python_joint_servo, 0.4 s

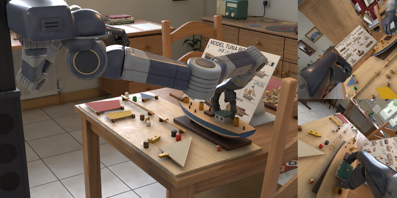R joints 26 79 -81 42 110 -78 -79, 614 -147 113, 2 -2 -100, 1 100 -2, 63, tips 15 8 124, 24 86 125, 6 85 125, -10 41 61, -22 40 56. L joints 76 47 -49 124 60 -84 1, 453 288 263, 33 -9 -94, -91 25 -34, 0, tips 15 -42 124, 24 -50 125, 6 -50 125, -10 -41 60, -22 -41 55. Torso joints 522. Base. Camera -359 -1230 651, 50 81 -32, 85 -52 -1
right.servo_j([0.448, 1.375, -1.406, 0.728, 1.924, -1.358, -1.377])
right.gripper.move(0.063)
right.move_thumb(0.015, 0.008, 0.124)
right.move_index(0.024, 0.086, 0.125)
right.move_middle(0.006, 0.085, 0.125)
right.move_ring(-0.010, 0.041, 0.061)
right.move_little(-0.022, 0.040, 0.056)
left.servo_j([1.329, 0.827, -0.850, 2.161, 1.053, -1.467, 0.023])
left.gripper.move(0.000)
left.move_thumb(0.015, -0.042, 0.124)
left.move_index(0.024, -0.050, 0.125)
left.move_middle(0.006, -0.050, 0.125)
left.move_ring(-0.010, -0.041, 0.060)
left.move_little(-0.022, -0.041, 0.055)
torso.move(0.522)
base.move(0.000, 0.000, 0.000)

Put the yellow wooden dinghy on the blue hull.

right.servo_j([0.450, 1.389, -1.399, 0.734, 1.925, -1.370, -1.366])
right.move_index(0.024, 0.085, 0.125)
right.move_middle(0.006, 0.086, 0.125)
right.move_ring(-0.010, 0.041, 0.065)
right.move_little(-0.022, 0.040, 0.058)
left.servo_j([1.320, 0.809, -0.886, 2.172, 1.048, -1.465, 0.009])
left.move_thumb(0.015, -0.041, 0.124)
left.move_index(0.023, -0.052, 0.125)
left.move_middle(0.006, -0.052, 0.124)
left.move_ring(-0.010, -0.041, 0.062)
left.move_little(-0.021, -0.041, 0.056)
torso.move(0.523)
